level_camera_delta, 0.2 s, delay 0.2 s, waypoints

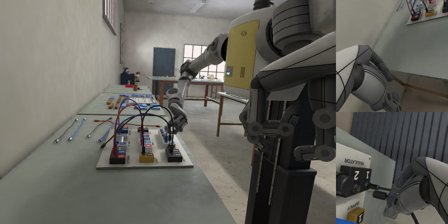R 20 277 927, -53 58 -61, 76 1 -65, 0, tips 19 45 122, 20 57 124, 7 49 67, -11 47 60. L 145 97 255, 0 100 0, 81 0 -59, 12, tips 16 -31 122, 18 -71 123, 6 -47 80, -11 -44 71. Base. Camera 400, 1 20 98, 100 -5 0

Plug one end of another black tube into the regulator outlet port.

R501513500500500500500t501511495i502488493m500500499r500500499 L500500500500500500501t500500500i500500500m501501499r500500500 B500500500
